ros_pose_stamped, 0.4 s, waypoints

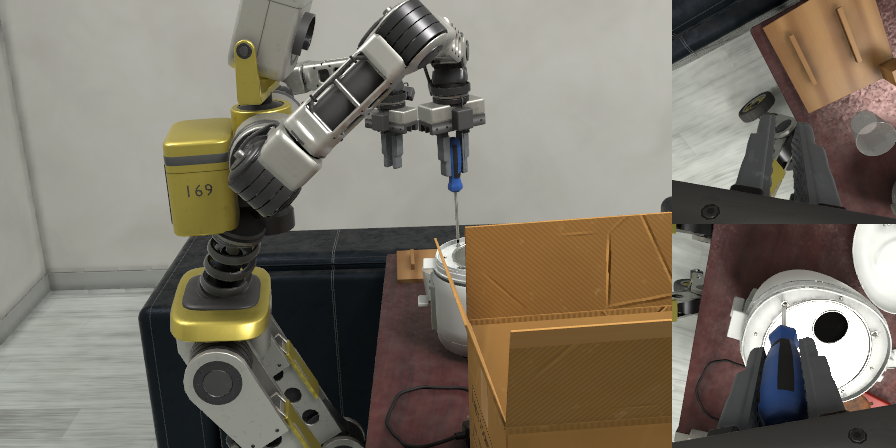R 372 45 323, 2 0 -100, 91 41 2, 24. L 291 391 243, -1 0 -100, 69 -73 0, 15. Base. Camera 128 -1618 817, 1 94 -33, 100 -4 -7
right_pose: {position: {x: 0.3721, y: 0.0454, z: 0.3225}, orientation: {x: 0.542, y: 0.840, z: 0.004, w: 0.008}}
right_gripper: {position: 0.0239}
left_pose: {position: {x: 0.2907, y: 0.3907, z: 0.2427}, orientation: {x: -0.929, y: -0.370, z: 0.004, w: 0.001}}
left_gripper: {position: 0.0145}
base: {forward: 0.0000, left: 0.0000, turn_left: 0.000}

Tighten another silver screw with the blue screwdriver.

right_pose: {position: {x: 0.3723, y: 0.0443, z: 0.3239}, orientation: {x: 0.171, y: 0.985, z: 0.002, w: 0.008}}
right_gripper: {position: 0.0000}
left_pose: {position: {x: 0.2903, y: 0.3905, z: 0.2429}, orientation: {x: -0.929, y: -0.370, z: 0.004, w: 0.001}}
base: {forward: -0.0001, left: 0.0000, turn_left: 0.000}
